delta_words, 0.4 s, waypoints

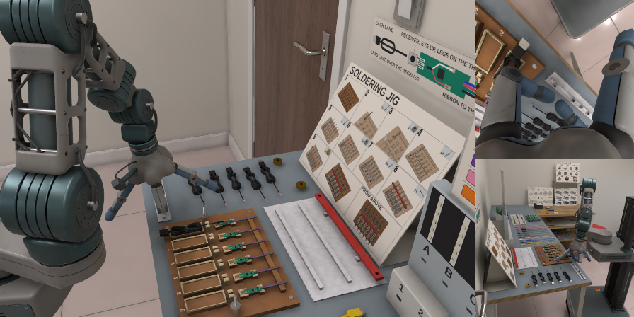R -183 626 791, 14 99 3, -27 1 96, 7, tips 0 -12 126, 123 0 139, 0 13 125, -122 0 140. Base. Camera 1459, -1 53 85, 100 2 0

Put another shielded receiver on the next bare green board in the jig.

R down 2 away 1 tipaway 0 open 1t500498502i502500499m500500503r498500498 B500500500
